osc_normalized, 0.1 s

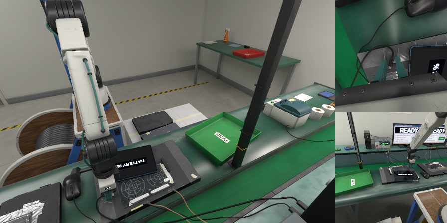R 190 -618 795, -11 0 -99, 0 100 0, 24. Camera 233 -1031 1394, 37 74 -56, 89 -45 0

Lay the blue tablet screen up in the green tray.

[0.000, -0.001, 0.090, 0.000, 0.000, 0.000, 0.31]
